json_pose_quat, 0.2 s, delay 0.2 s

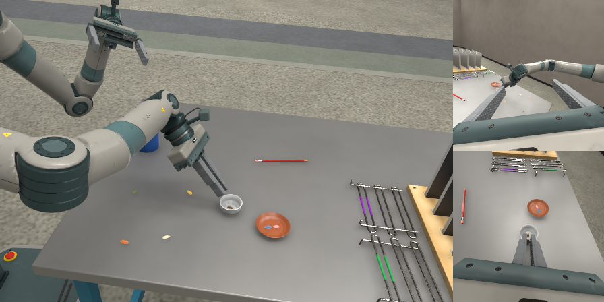R 762 -73 63, 59 -19 -79, -31 -95 0, 9. L 471 208 303, 37 -93 -9, -84 -37 38, 128. Camera 736 -791 703, 4 81 -58, 100 -1 6
{"right": {"position": [0.762, -0.073, 0.063], "rotation": [0.050, 0.934, -0.147, 0.321], "gripper": 0.009}, "left": {"position": [0.471, 0.208, 0.303], "rotation": [0.481, 0.680, -0.286, 0.473], "gripper": 0.128}}

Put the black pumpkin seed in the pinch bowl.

{"right": {"position": [0.772, -0.076, 0.046]}}
